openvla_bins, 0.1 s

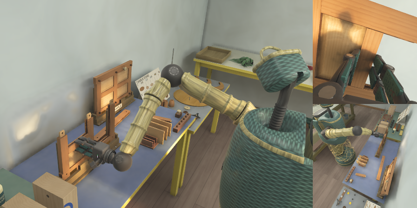R -354 191 1313, -89 -27 37, 8 -88 -46, 32. Base. Camera 995, 8 -88 -46

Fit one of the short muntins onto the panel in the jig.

128 128 127 128 128 128 108 128 128 128
